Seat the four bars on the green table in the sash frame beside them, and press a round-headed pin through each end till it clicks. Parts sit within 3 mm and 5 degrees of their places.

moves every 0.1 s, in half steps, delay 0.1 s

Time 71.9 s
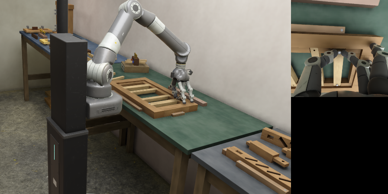C520 R564655698502600496555496416009t500483675i530599674m500515678r470601673e484535671

R512490479494500495500t500497500i500514492r500513492
R510504485i500516490r500516489
R504512495t500498501i500516489m500501500r500516489
R500516500i500513490m500501500r500511491
R499518502i500509493r500507494
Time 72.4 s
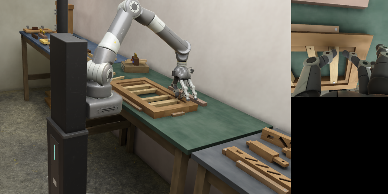C520 R566653694505600494555492417016t500479675i530614665m500519678r470617663e483534670

R499520502
R500526500t500497501
R501530496
R504526495
R504526495t500496502
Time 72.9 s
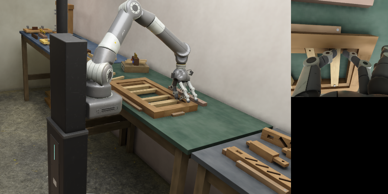C520 R566656695504600494555493417016t500480674i530623658m500520678r470623658e484535671

Rt500496503
R505524494
Rt500494504
R505522494
R505510494
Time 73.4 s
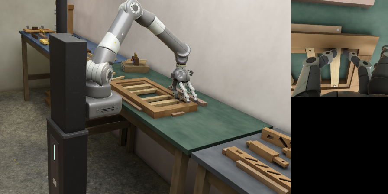C520 R566657695504600495555494417016t500480674i530623658m500520678r470624658e484535671

R507496498496500499500t500494505
R517476511497494500500
R532458531498486499500
R550466553500476500500t500502499i500501499
R564488567503470503500t500504498
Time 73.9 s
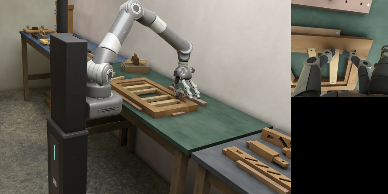C520 R570651698504600494559493420022t500474679i530623658m500520678r470624658e485536671

R571502571505468504500t500504497i500501499r500501499
R570502570505468504500
R567502567503470503500
R559506561504474501500
R538514539504482501500
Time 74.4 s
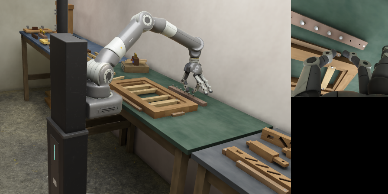C520 R588650717502600497580497441018t500478676i530624657m500520678r470624657e503551676

R517520517
R506514502
hold
hold
R500498500
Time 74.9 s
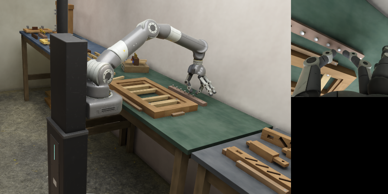C520 R593653722501600499585498447018t500479676i530624657m500520678r470624657e509559677

R500502500
R500510500
R500518500500498500500
R502522501
R500520500
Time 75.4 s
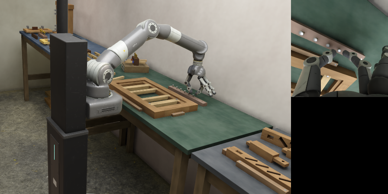C520 R593655722502600499585498448018t500479676i530624657m500520678r470624657e509559677

R500512500
hold
R500500500
Rt500504500m500495500
Rt500505500
Rt500505500m500495500
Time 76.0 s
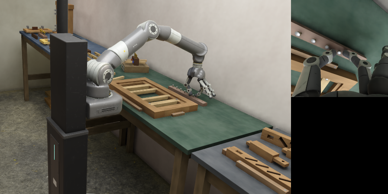C520 R593658722502600499585498448016t500479676i530624657m500519678r470624657e509560678

Rt500505500m500494500
Rt500501500m500497499r500500501
Rt500501499i500496503m500496498r500497503
Ri500495505r500495504
Ri500495504r500493506
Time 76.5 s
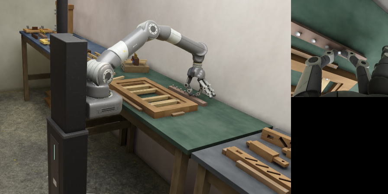C520 R593658722502600499585498448009t500482676i530623658m500515679r470624657e509560677

Ri500495504m500498499r500494504
hold
hold
R500486500i500498501r500499501
R500472500
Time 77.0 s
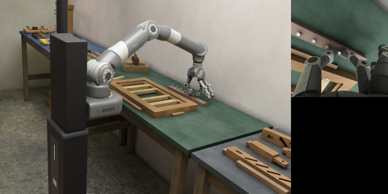C520 R593658722502600499585498448009t500482676i530617663m500515678r470616663e509560678

R498452499
R491444495500502500500
R461458484500506500500
R426482471500510500500
R408494464498514499500
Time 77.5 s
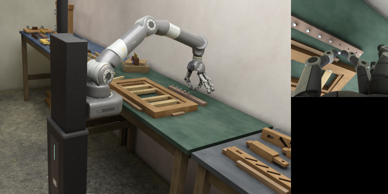C520 R590647721502600499584498446009t500482676i530615664m500515678r470615664e504553675

R405498461497514500500
R406500460497514500500e426442481
R406500460499514502500e428446478
R404498460499514502500
R405500461497514500500
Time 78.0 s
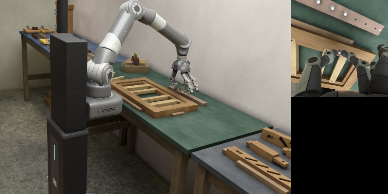C520 R563647710502600499576498435009t500482676i530615664m500515678r470615664e483534669

R406500460497514500500
R406500460497514500500
R405500461497514500500
R405500461499514502500
R405500461499514502500
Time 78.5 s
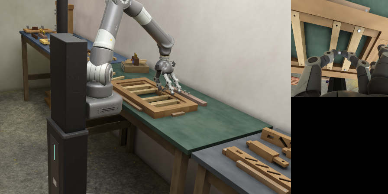C520 R537647699503600498567497425009t500482676i530615664m500515678r470615664e467521657

R405500461497514500500
R411502464497514500500
R421506467499512502500
R452516479499506502500
R484524492
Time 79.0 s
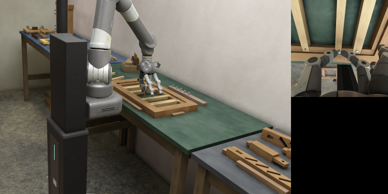C520 R512647689503600498556496417009t500482676i530615664m500515678r470615664e457513638

R499518502
hold
hold
hold
R500508500
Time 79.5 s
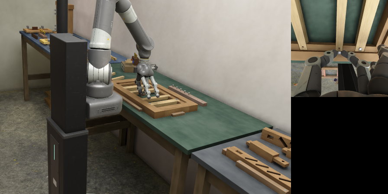C520 R509651688502600497556496417009t500482676i530615664m500515678r470615664e457513640

R498516499
R500516497
R501512498
R500506500
R500502500
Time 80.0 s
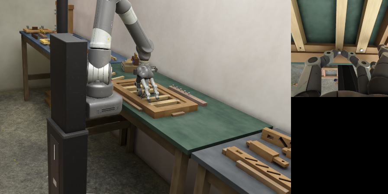C520 R510654688502600497556496417009t500482676i530615664m500515678r470615664e457514643

hold
hold
R500502500t500505498m500493497
R500506500t500510496i500497503m500485494r500496503
R500510500t500515494i500495504m500478490r500493505
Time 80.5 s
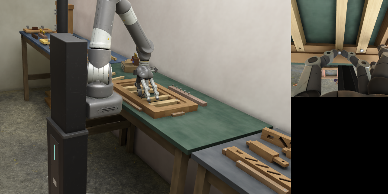C520 R509654688502600497556496417009t500482676i530615664m500515678r470615664e457514643

R500510500t500515494i500492505r500492505
R501510498i500492505r500492505
R501512498i500492505r500492505
Ri500492505r500492505
Ri500492504r500491504
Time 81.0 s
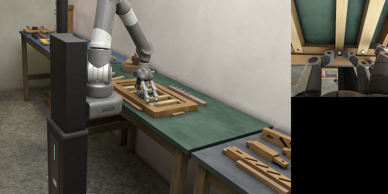C520 R510657688502600497555496417006t500484675i530606670m500513677r470605671e458515646

R498502499i500493504r500494503
Ri500494503r500495502
Rt500511496i500497501m500484494r500498501
R498500499t500504499i500501499m500494498r500499500
R500496500t500499500i500504498m500501500r500501500
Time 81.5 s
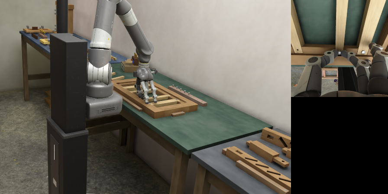C520 R510657688502600497556496417006t500484675i530596676m500513677r470597675e458515646

R501484498t500498500m500502500
R504472495498502499500t500497499m500503499
R509476486495502496500t500497500i500504498m500503500r500503498
R514490480493500497500i500514492m500503500r500514492
R510504488t500498501i500518489m500502501r500516490
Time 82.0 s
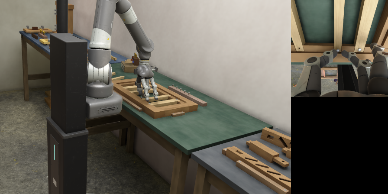C520 R511652686504600495555494417012t500481675i530600674m500517677r470599674e457514641

R505510497i500516489m500502501r500516489
R500514497i500512491r500513490
R500518497t500499500m500501500r500510493
R500520497i500504496
R500524497t500497501i500501499
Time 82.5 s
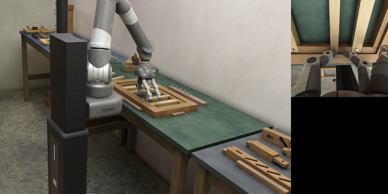C520 R512654684504600494555492417015t500481675i530622659m500519678r470621660e457514644

R501528496i500502498
R501526496t500498502
R501524493t500497502
Rt500496503
Rt500495504
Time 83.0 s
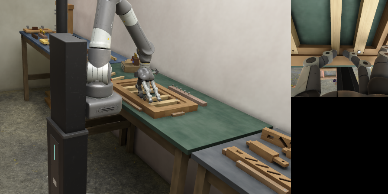C520 R512657685504600495555494417015t500481674i530622660m500519678r470623658e458515646

hold
Rt500494505
hold
R502514491t500493505
R502500491
R516480503496498499500t500493504
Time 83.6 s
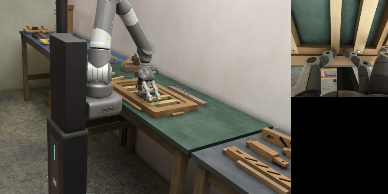C520 R512656685503600495555494417016t500480675i530622659m500519678r470623658e458515645

R535462521497494497500t500495502
R558464539498490499500t500501499
R578484550500486500500t500504497i500503497r500501499
R590500555502486501500
R591502556502486501500e540540571
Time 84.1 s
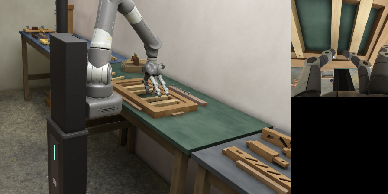C520 R524649692504600494561493421020t500476678i530622659m500519678r470624658e461517650

R590500555502484501500i500504496e544542564
R589500555503484500500e551542554
R590500555504486501500
R589500555504486501500i500503497
R591500553503486500500
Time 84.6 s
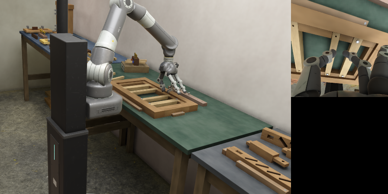C520 R549650708503600496572495431018t500478676i530622660m500519678r470624657e475529667

R591500553503486500500
R591500556503486500500
R591500556504486501500
R586500552504486501500i500503497
R582502548503486500500
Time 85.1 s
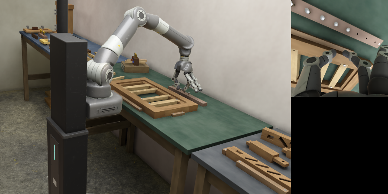C520 R574650723502600497581497441018t500478676i530621660m500519678r470624657e494546677

R558510537503490500500
R530520520i500503497
R511516506
Ri500503497
R500500500i500503497
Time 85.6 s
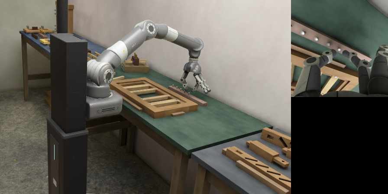C520 R588653731501600498585498447018t500478676i530619662m500519678r470624657e506560680

Ri500503497
Ri500503497
R500508500i500503497
R500518500500498500500
R499522502i500505496
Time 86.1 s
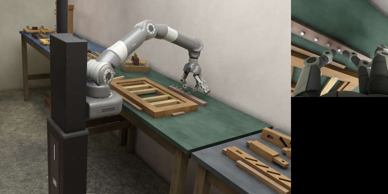C520 R588654731502600499585498447018t500478676i530616665m500519678r470624657e506560680

R499520502i500506495
R500514500i500505496
Ri500505496
Ri500505496
Rt500502500i500505496m500498500
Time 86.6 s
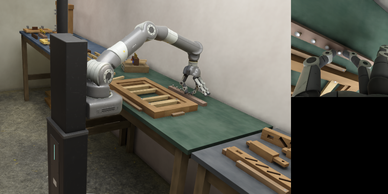C520 R587658731501600499585498448018t500478676i530621661m500519678r470624657e507562681

Rt500505500m500495500
Rt500505500m500495500
Rt500505500m500495500
Rt500505500m500498500
Rt500502499i500501499m500496498r500498502
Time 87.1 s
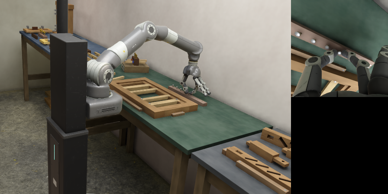C520 R587658731501600499585498448010t500482676i530623659m500516679r470624657e507562681

Ri500499501r500495504
Ri500498501r500494505
Ri500498501m500497499r500495504
Ri500499501r500496503
Ri500496503
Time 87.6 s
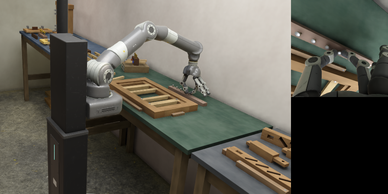C520 R587658731501600499585498448009t500482676i530620661m500515678r470619662e506562681

hold
R500492500i500497502r500499501
R500480500i500499501r500499501
R500464500
R500452500
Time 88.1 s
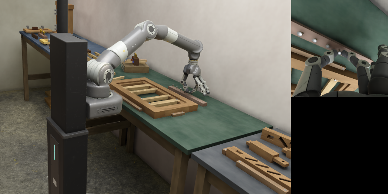C520 R588655731502600499585498448009t500482676i530616664m500515678r470616664e506561680

R478456490500508500500
R446470477500520500500
R423482468498526499500
R415492462498528499500
R414500461498530499500
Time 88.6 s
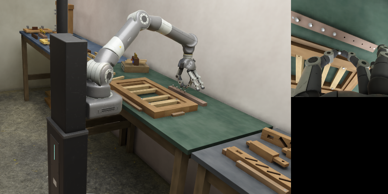C520 R575646726502600499576498435009t500482676i530616664m500515678r470616664e496548678

R414500461497532500500e425452488
R418504464497528500500
R427510469497524500500
R454516478497518500500
R484522492
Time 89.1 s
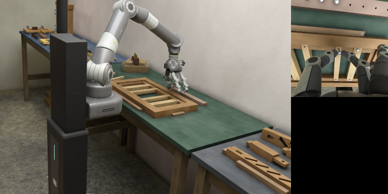C520 R553648716503600498556497418009t500482676i530616664m500515678r470616664e477534673

R498518499
R502508501
R500500500
hold
hold
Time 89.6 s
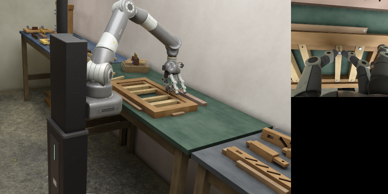C520 R552651716503600497555496417009t500482676i530616664m500515678r470616664e476535674

R500500500
R500502500
R500510500
R502516501
R502516501
R500512500
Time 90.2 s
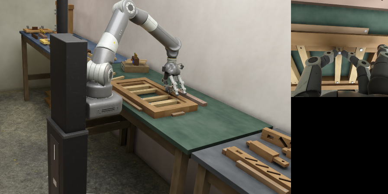C520 R552653716503600497555496417009t500482676i530616664m500515678r470616664e476536675

hold
hold
R500504500
R500508500t500505498m500492497
R500510500t500510496i500497502m500484494r500496503
